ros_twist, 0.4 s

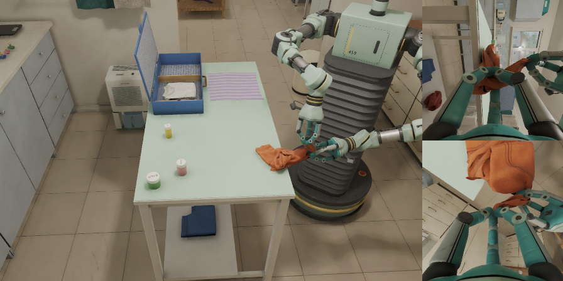R 663 -38 979, 32 9 -94, -63 76 -14, 0, tips 0 -7 147, 6 7 147, -6 5 147. L 621 -5 885, 77 -63 -5, 35 36 87, 1, tips 0 6 148, 4 -3 148, -14 0 152. Base. Camera 1697 186 1855, -63 -41 -66, -54 84 -1

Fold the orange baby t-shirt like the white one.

right_twist: {linear: {x: 0.004, y: -0.007, z: -0.002}, angular: {x: 0.00, y: 0.00, z: 0.00}}
right_gripper: {position: 0.046}
right_thumb: {thumb_x: 0.000, thumb_y: 0.000, thumb_z: 0.000}
right_index: {index_x: 0.000, index_y: 0.000, index_z: 0.000}
right_middle: {middle_x: 0.000, middle_y: 0.000, middle_z: 0.000}
left_twist: {linear: {x: -0.010, y: 0.007, z: 0.001}, angular: {x: 0.00, y: 0.00, z: 0.00}}
left_gripper: {position: 0.056}
left_thumb: {thumb_x: 0.000, thumb_y: 0.000, thumb_z: 0.000}
left_index: {index_x: 0.000, index_y: 0.000, index_z: 0.000}
left_middle: {middle_x: 0.000, middle_y: 0.000, middle_z: 0.000}
cmd_vel: {linear: {x: 0.000, y: 0.000}, angular: {z: 0.000}}
